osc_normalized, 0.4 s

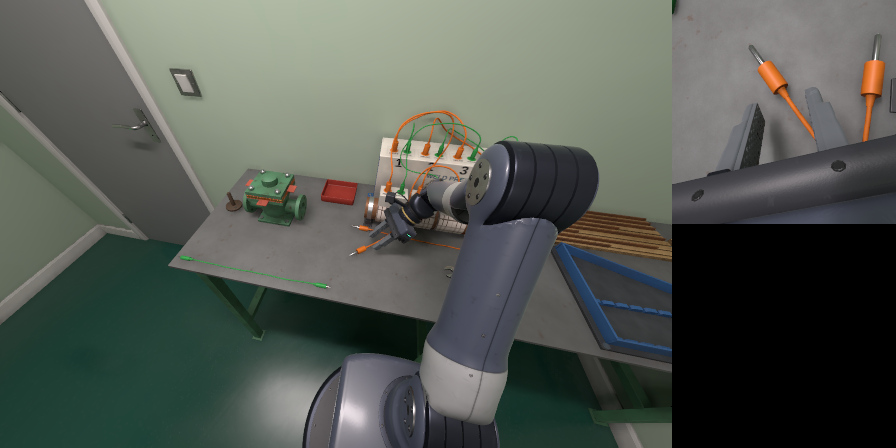R 469 139 893, -22 61 -76, 94 34 0, 38. Base. Head 12 48. Camera 18 170 1453, 65 14 -74, 21 -98 0

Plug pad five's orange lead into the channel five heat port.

[-0.069, 0.131, -0.071, -0.001, 0.001, 0.022, 0.36, 0.000, 0.000, 0.000, 0.000, 0.000]
